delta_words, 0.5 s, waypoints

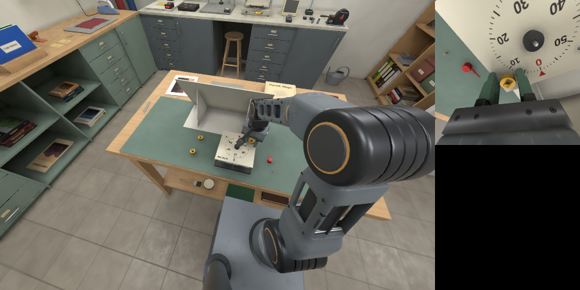R 155 530 385, 0 100 0, -84 0 54, 34. Camera 630, 0 83 56, 100 0 0

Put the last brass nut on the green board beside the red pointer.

R away 1 cw 48
